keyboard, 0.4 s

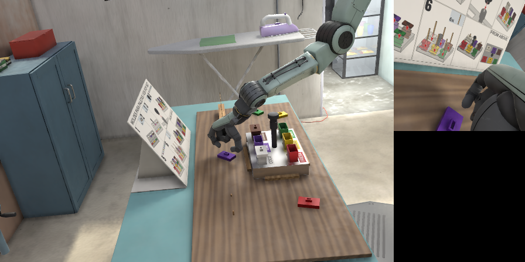R 26 681 1214, 0 100 0, -74 0 68, 30, tips 22 23 128, 22 90 130, 8 53 89, -13 48 79. Base. Camera 724, -5 44 90, 99 12 0

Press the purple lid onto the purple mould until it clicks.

> d1 f15 x6 thumb 0 5 0 index 0 -6 1
